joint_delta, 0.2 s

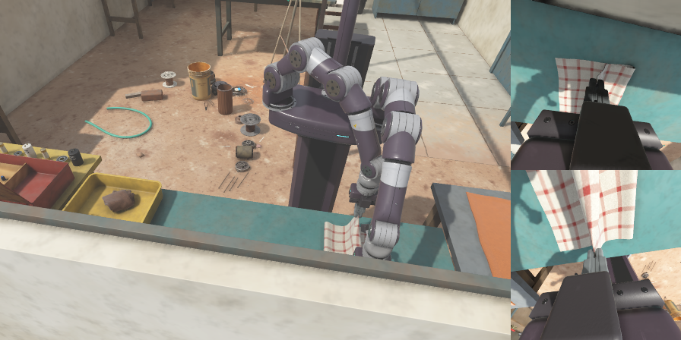R joints -55 42 47 57 1 34 47, 313 181 116, -1 1 -100, 14 -99 -1, 3. L joints 3 63 18 57 -2 41 6, 572 217 117, 0 2 -100, 13 -99 -2, 3. Torso joints 835. Base. Camera 1169 35 1032, -71 -20 -68, -29 96 3

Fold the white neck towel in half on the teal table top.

R459627445406491521553502 L544550506476513473442502 B500500500
